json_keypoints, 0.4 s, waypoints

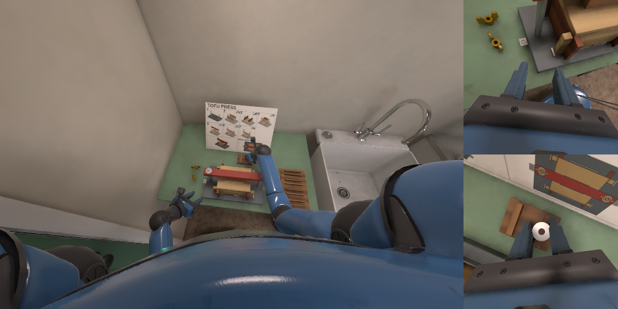R 579 -190 34, 42 13 -90, 30 -95 0, 30. L 350 132 107, 55 -46 -70, -64 -76 -1, 44. Base. Camera 99 -10 870, 53 -7 -85, -14 -99 0
{"right": {"points": [528.9, -206.5, 141.5, 571.9, -166.6, 33.9, 586.8, -214.3, 33.7]}, "left": {"points": [284.3, 186.5, 191.2, 329.2, 107.5, 106.5, 370.3, 156.2, 106.9]}, "base": [0.0, 0.0, 0.000]}

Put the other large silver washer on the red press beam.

{"right": {"points": [441.3, -217.0, 268.5, 488.0, -190.4, 160.7, 494.3, -209.4, 160.7]}, "left": {"points": [284.2, 186.5, 191.2, 329.1, 107.6, 106.6, 370.2, 156.3, 106.9]}, "base": [-0.2, 0.1, 0.000]}
